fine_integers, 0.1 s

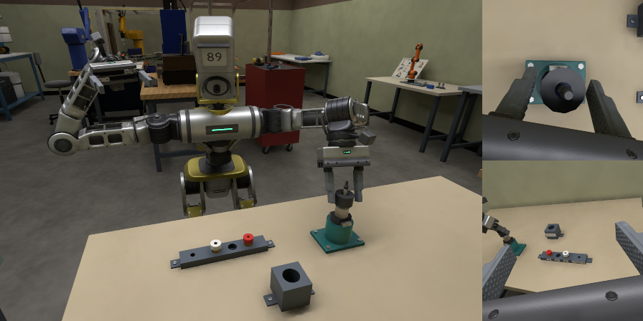R 283 -269 366, 88 41 -22, 42 -91 -3, 110. L 557 223 130, 44 -6 -89, -13 -99 0, 55. Base. Camera 1049 -140 484, -89 20 -42, 22 98 0
28306,-26934,36568,-22039,-4544,-17516,11000,55670,22299,12953,30229,-2052,7161,5537,0,0,0

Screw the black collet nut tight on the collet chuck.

28314,-26938,36565,-22032,-4550,-17510,11000,55642,22325,12917,30815,-2099,4687,5537,-22,-1,1
